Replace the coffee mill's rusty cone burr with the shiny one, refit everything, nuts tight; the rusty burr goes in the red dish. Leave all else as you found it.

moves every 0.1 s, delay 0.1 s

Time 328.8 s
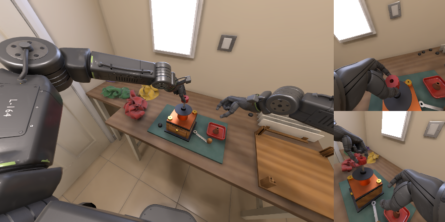C545 R559587337447585498497500600022t513515604i513564605m505537563r491534555l482533550e625545252 L522583357543590493483500401017t513482604i513441605m506463553r491464547l482465543e429527312

L499505499
L499505499
L498503499
hold
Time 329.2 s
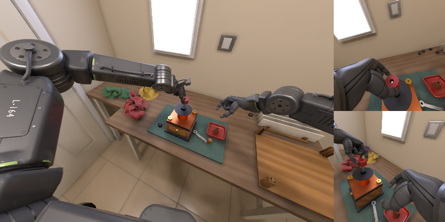C545 R559587338447585498497500600022t513515604i513564605m505537563r491534555l482533550e625545252 L522585357543590493483500401017t513482604i513441605m506463553r491464547l482465543e429528313

hold
L499500499
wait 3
R503500489501497499500t500499500 L499504498
R506503481501495498500 L499510498
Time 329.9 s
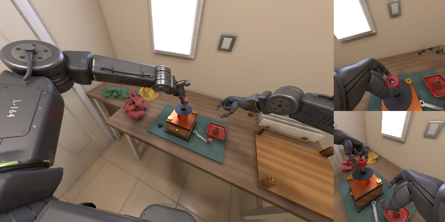C545 R559587337447585498497500600022t513515604i513564605m505537563r491534555l482533550e626545251 L522585357543590493483500401017t513482604i513441605m506463553r491464547l482465543e429528313

R507515480501492497500 L499516498
R505529485500490497500 L500517499
R502545493500488497500 L499515499
R500554498500487497500e497515513 L499511500t502489498i501511498e504503502
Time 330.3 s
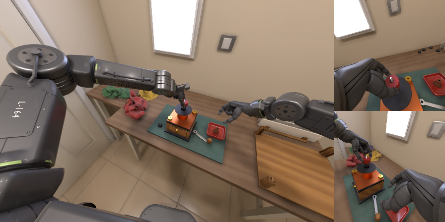C545 R562593332450587494487499599023t513515604i513564605m505537563r491534555l482533550e627549248 L522591357543590493483500401017t513482604i513441605m506463553r491464547l482465543e429532314

R499555499501487496500e495515516 Lt500496499i500504499e503501501
R499551499501488496500e494515517 Lt500501500i500499500
R499544499501490497500 Li500499500
R499538499501491498500 L498498499t499502500i500498500
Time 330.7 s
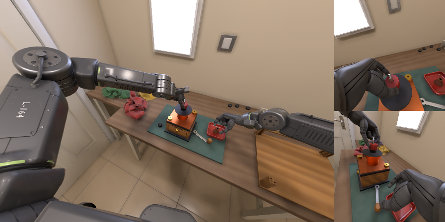C545 R562612331455589488472500596023t513515604i513564605m505537563r491534555l482533550e625554253 L522593357543590493483500401019t513483604i513439605m506463553r491464547l482465543e429532314

R499530500501493498500 L494489500t499502500i500498500
R499524500501495498500 L488480501t500501500i501499500
R498519499500496498500 L476478501500500503500i500501500
R498516499500496498500 L464484501500500505500i500501500m500501503r500500501l500501502e477489488
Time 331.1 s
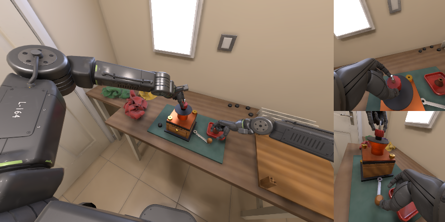C545 R562622331458590485464499593023t513515604i513564605m505537563r491534555l482533550e624558256 L519589357543590493483500401022t513485605i514438605m506463553r491464547l482465543e426529312

R498510499 L451494502501500509500i499500500m500501506r500501503l501502503e472492486
L444504503502500511500m500501506r501503504l500501504e469495484
L446517502502500513500i500499500m500500505r500501505e474501488
L454528502502500513500i500499500m500500504l500500501e482506493
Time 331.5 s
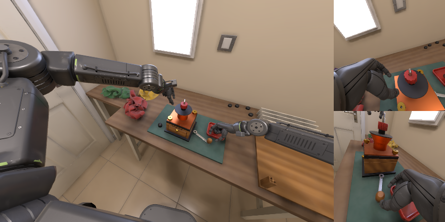C545 R562626331460590483462500592023t513515604i513564605m505537563r491534555l482533550e623560257 L503587358533594494483500401021t513485605i513438605m506464558r492466551l482467546e416527307

L468542501502500514500r500499503l500500501e497512503
R500500499 L479553501502500514500r500500502l500500501e504523510
L489557500502500513500r500500502e510530515
L494556499502500511500l500500501
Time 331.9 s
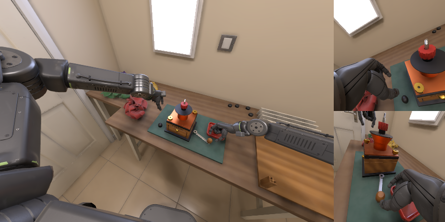C545 R562626331460590483462500592023t513515604i513564605m505537563r491534555l482533550e624560257 L492602359518598496483499401022t513485605i513437605m506464562r492466554l481466548e415534309

L497550498502500510500l501500501
L499544498502500509500
L500536499502500507500l501501502
L501529499502500506500m500500501l500500501
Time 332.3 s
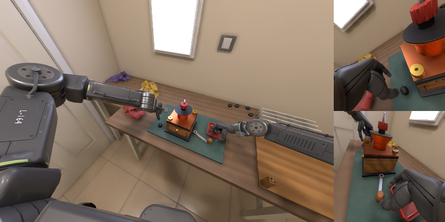C545 R562626331460590483462500592023t513515604i513564605m505537563r491534555l482533550e624560257 L490620359506600498483499401022t513485605i513437605m506464562r492466555l482467549e420542313

L500523499l500500501e510518506
L500518498501500504500e506517504
L499512498
L499505499
